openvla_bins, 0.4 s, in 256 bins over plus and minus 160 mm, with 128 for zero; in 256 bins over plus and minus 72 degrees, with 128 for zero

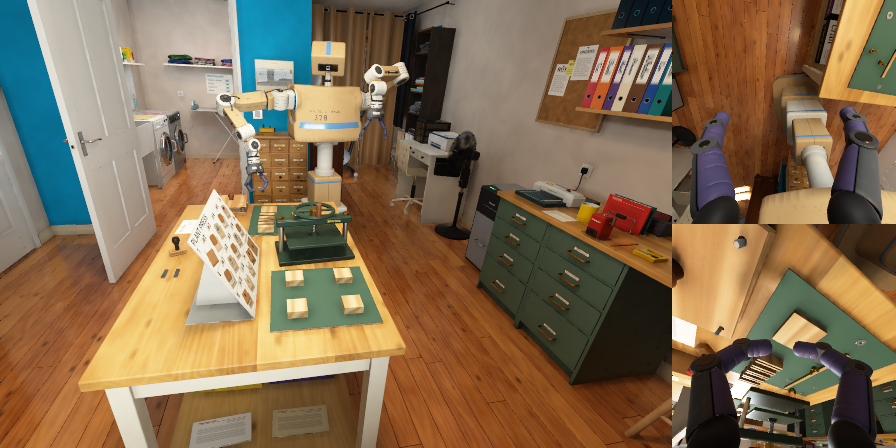R -404 -164 1679, 9 98 16, 76 -17 62, 21, tips 0 -21 129, 0 17 128. L 193 -446 1674, -4 91 42, -94 11 -33, 126, tips 0 75 146, 0 -74 147. Base. Camera 1464, 5 -91 -41

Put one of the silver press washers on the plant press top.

200 143 157 142 94 126 50 128 128 129 128 132 130 128 128 128 128 128 128 255 128 128 128 128 128 128 128 128 128
